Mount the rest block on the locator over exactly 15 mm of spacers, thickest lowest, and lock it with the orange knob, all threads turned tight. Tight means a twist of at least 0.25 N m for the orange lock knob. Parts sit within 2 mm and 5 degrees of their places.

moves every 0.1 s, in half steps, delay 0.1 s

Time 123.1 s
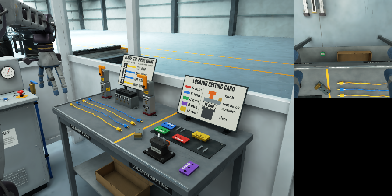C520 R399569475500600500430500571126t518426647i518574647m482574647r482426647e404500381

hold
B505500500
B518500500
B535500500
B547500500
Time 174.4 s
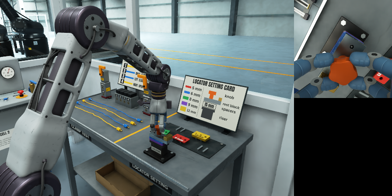C520 R509618468500600500520500598020t518481631i518517630m482514629r482486630e457509404

R498502499500608500500
R498500499500608500500
R498500499500608500500
R498502499500608500500
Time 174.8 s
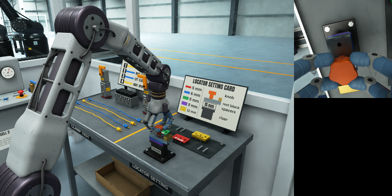C520 R509618468500600500588500547019t518481631i518517630m482514629r482486630e457509404

R498502499500610500500
R498502499500610500500
R498500499500608500500
R498500499500608500500
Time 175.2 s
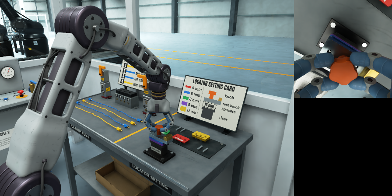C520 R509618468500600500596500471019t518481631i518517630m482514629r482486630e457509404

R497502500500608500500
R497502500498608499500
R498502499498608499500
R500502500500608500500
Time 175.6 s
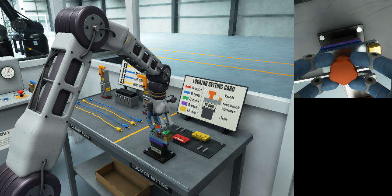C520 R509618468500600500547500412020t518481631i518517630m482514629r482486630e457509404

R500500500501608498500
R499500502501608498500
R499502502500602500500
R500500500500566500500
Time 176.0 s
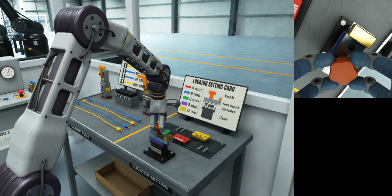C520 R509618468500600500472500404020t518481631i518517630m482514629r482486630e457509404

hold
Ri500496498r500500501
Rt500502499i500496499m500498499
Ri500497499
Rt500501500i500499500m500499500r500500499
Rt500499500i500501500m500501500
R500500500500498500500r500499500
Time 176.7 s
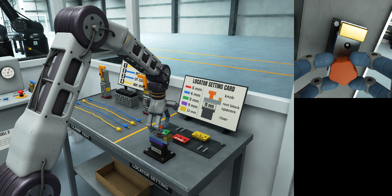C520 R509618468500600500454500411020t518481631i518517631m482514629r482486630e457509404

Rt500499500i500501500m500501500
R500500500500496500500t500499500i500501500m500502500r500498500
R500500500500490500500
R500500500499456502500t500496500i500504500m500504500r500495500
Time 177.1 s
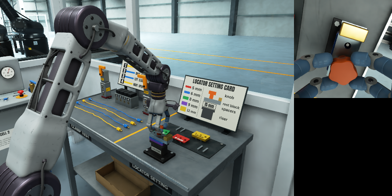C520 R509618468500600500456500410023t518479631i518518631m482516629r482485630e457509404

R500500500499418502500t500495500i500506500m500507501r500492501
R500500500500396500500t500497500m500507501
R500500500500392500500r500495500
R500500500500392500500
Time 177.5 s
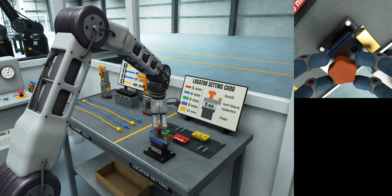C520 R509618468500600500513500401032t518475631i518524631m482522630r482477631e457509404

R500500500500392500500
R500500500500392500500
R500500500500394500500
R500500500499394502500
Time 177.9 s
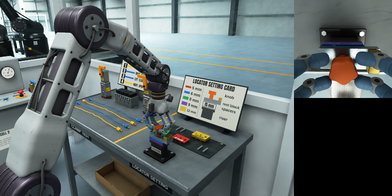C520 R509618468500600500579500439033t518475631i518524631m482524630r482476630e457509404

R500500500499392502500
R500502500500392500500
R500500500502392501500
R500500500499392502500
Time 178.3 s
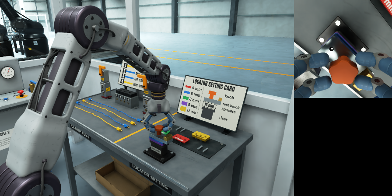C520 R509618468500600500599500512033t518475631i518524631m482524630r482476630e457509404

R500500500500394500500
R499500502500394500500
R500500500500392500500
R500500500499392502500
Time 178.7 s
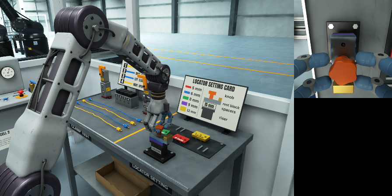C520 R509618468500600500562500578033t518475631i518524631m482524630r482476630e457509404

R500500500499392502500
R500500500500392500500
R500500500500392500500
R500500500500394500500
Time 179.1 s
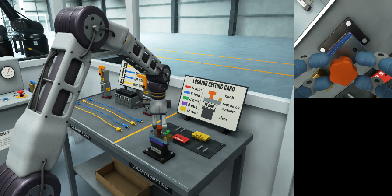C520 R509618468500600500488500599033t518475631i518524631m482524630r482476630e457509404

R500500500500394500500
R500500500500392500500
R500500500500392500500
R500500500499392502500
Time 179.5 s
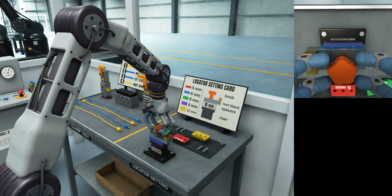C520 R509618468500600500422500562033t518475631i518524631m482524630r482476630e457509404

R500500500499392502500
R500500500500394500500
R500500500500394500500t500504500i500498500m500499501r500501501
R500500500500392500500t500508500i500495500m500495501r500505501
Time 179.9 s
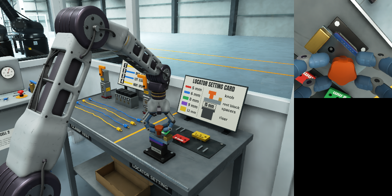C520 R509618468500600500401500490033t518475631i518524631m482524630r482476630e457509404

R500500500500400500500m500495500r500508500
R500500500500436500500t500503500i500495500m500495500r500506500
R500500500t500501500i500495500m500495500r500506500
R500500500500498500500t500501500i500495500m500495500r500500499
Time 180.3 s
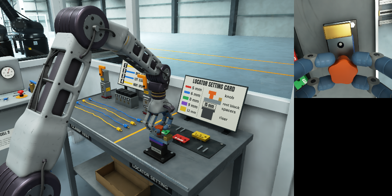C520 R509618468500600500422500437020t518483631i518519631m482518631r482481631e457509404

R498500499500504500500t500502500
Rt500499499i500499499m500499499r500503498
R500500500500502500500t500502498i500495497m500494497r500509497
R500500500500502500500t500504496i500492495m500491495r500512495
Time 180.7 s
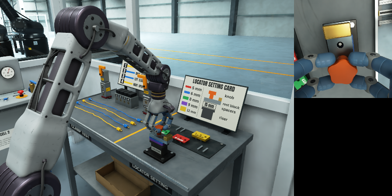C520 R509618468500600500421500438016t518483631i518515630m482516631r482481631e457509404

R500500500500510500500
R500500500501548498500
R500498500501590498500t500504498
R500498500500612500500
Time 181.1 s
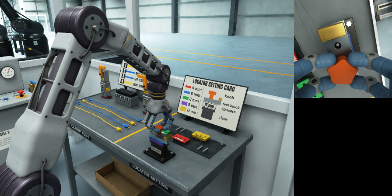C520 R509618468500600500409500458014t518484630i518514630m482516630r482482631e457509404

R500498500500614500500i500492496m500490495r500512495
R500498500500614500500t500505497i500491495m500489494r500513494
R500498500501616498500t500506497i500490494m500488493r500514493
R501500498500616500500
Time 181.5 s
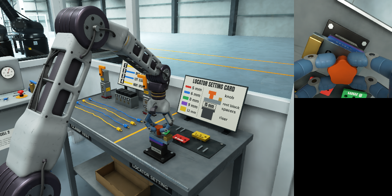C520 R509618468500600500408500539014t518484630i518514630m482516630r482482631e457509404

R500500497500616500500
R500498497500616500500m500487493
R498498499500614500500
R498498499500614500500
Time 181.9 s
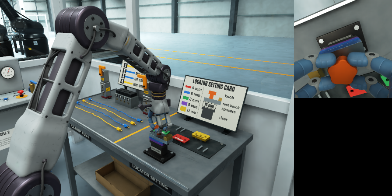C520 R509618468500600500467500594014t518484630i518514630m482516630r482483631e458509404

R498498499498616499500
R498498499498616499500
R498498499500616500500
R497500498501614498500
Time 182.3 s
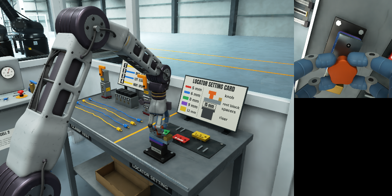C520 R509618468500600500548500588014t518484630i518514630m482516630r482483631e458509404

R497500498498614499500
R498498499500616500500
R497500500500616500500
R497500500500616500500
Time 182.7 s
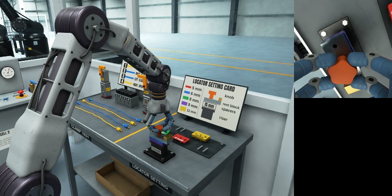C520 R509618468500600501597500524014t518484630i518514630m482516631r482483631e458509404

R497500500500614500500
R497500500500614500500
R497500500500616500500
R497500500500616500500
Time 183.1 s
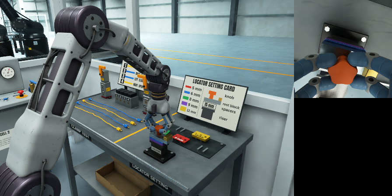C520 R509619468500600500583500444014t518484630i518514630m482516631r482483631e457509404

R499498502500614500500
R499498502500614500500
R499500502500616500500
R499500502500616500500
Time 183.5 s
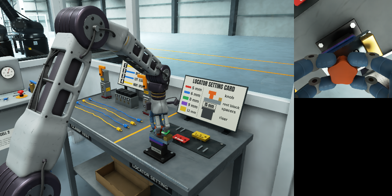C520 R509619468500600500515500401014t518484630i518514630m482516631r482483631e457509404

R499498502500608500500
R499498502500568500500
R499498502500526500500
hold
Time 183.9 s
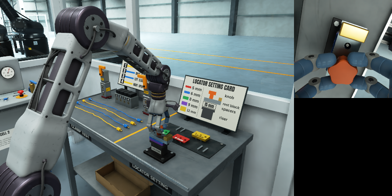C520 R509619468500600499455499411014t518484630i518514630m482516631r482483631e458509404

hold
Rt500504498i500492496m500490495r500510495
Rt500501500i500497499m500496499r500504499
R500498500503496500500t500499500i500501500m500501500r500500501
Rr500499500
R500500500500496500500t500498500
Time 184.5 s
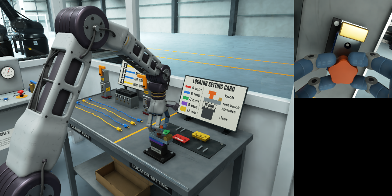C520 R509618468500600500455500411015t518484630i518515630m482517631r482482632e457509404

R500500500500490500500t500500499m500499500r500501499
R500500500500454500500t500498500i500501500m500501500r500499500
R500500500500416500500t500494500i500506499m500505499r500495499
R500500500500396500500t500491501i500510500m500508500r500492499
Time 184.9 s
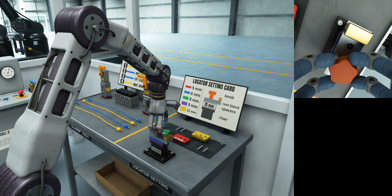C520 R509618468500600500476500403018t518482629i518516630m482517631r482480631e457509404

R498500499500392500500t500491501i500508500m500506500r500494499
R500500500500390500500t500497501i500504501r500498500
R500500500500390500500t500501500
R500500500500390500500r500501500
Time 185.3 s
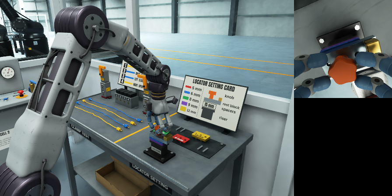C520 R509618468500600500552500415035t518474631i518524630m482524631r482474630e457509404

R500500500500390500500
R500500500500392500500
R500500500500392500500
R500500500500390500500
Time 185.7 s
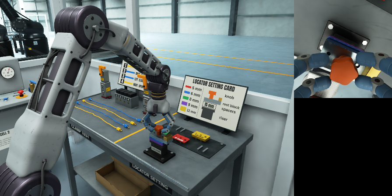C520 R509618468500600500597500477033t518475630i518525631m482524631r482475630e457509404

R500500500500390500500
R500500500499392502500
R500500500499392502500
R500500500500390500500
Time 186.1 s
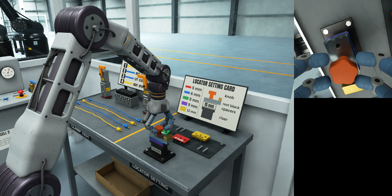C520 R509618468500600500585500553033t518475630i518525631m482524631r482475630e457509404

R500500500500390500500
R500500500500392500500
R500502500500392500500
R500500500500390500500
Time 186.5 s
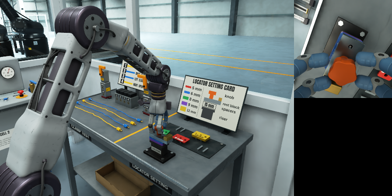C520 R509618468500600500522500598033t518475630i518525631m482524631r482475630e457509404

R500500500500390500500
R500500500500390500500
R500500500500392500500
R500500500500392500500
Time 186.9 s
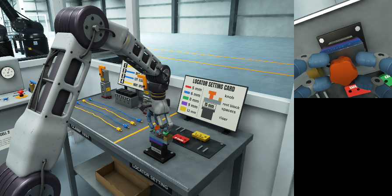C520 R509619468500600500445500584033t518475630i518525631m482524631r482475630e457509404

R500500500500390500500
R500500500500390500500
R500500500500392500500t500501500i500498500m500498500r500502500
R500500500498392499500t500505500i500495500m500495500r500505500
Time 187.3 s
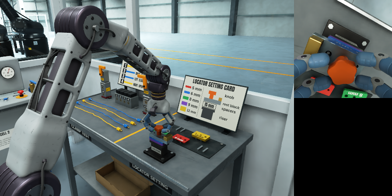C520 R509619468500600500402500520033t518475630i518524631m482524631r482475630e457509404

R500500500498398499500t500508500i500492500m500495500r500508500
R500500500500434500500t500509500i500495500m500495500r500505500
Rt500497500i500495500m500495500r500505500
Ri500496500m500495500r500505500
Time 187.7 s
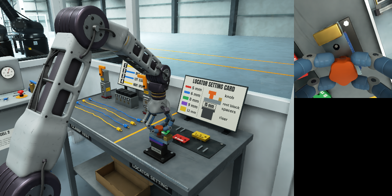C520 R509618468500600500407500462020t518482631i518518631m482519631r482482630e457509404

R499500502500504500500t500500498i500496498m500497498r500504498
Rt500506497i500492495m500494496r500507496
R500500500500504500500t500509496i500488493m500491494r500510494
Rt500505498i500490495m500494497r500507496
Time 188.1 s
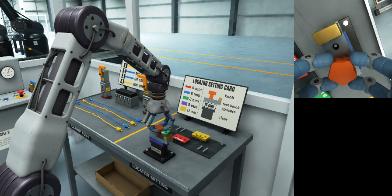C520 R509619468500600500407500464020t518481629i518517630m482513628r482486629e457509404

R500500500500510500500t500504499i500492496m500497499r500505498
R500500500500546500500i500491495m500496498r500506497
R500500500500584500500r500505497
R500500500500604500500
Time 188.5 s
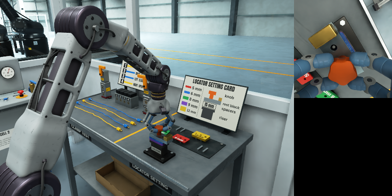C520 R509619468500600500401500486020t518481630i518516630m482513628r482486629e457509404

R500500500500610500500t500505498m500495498r500506497
R500500500500610500500i500489494m500494497r500507496
R500500500500610500500t500506497i500488493m500493496r500509495
R498500499500610500500
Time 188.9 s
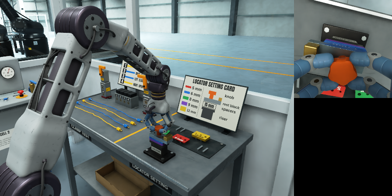C520 R509619468500600500420500560020t518481630i518516630m482513628r482486629e457509404

R498500499500610500500
R498500499500610500500
R498500499500610500500
R498500499500608500500
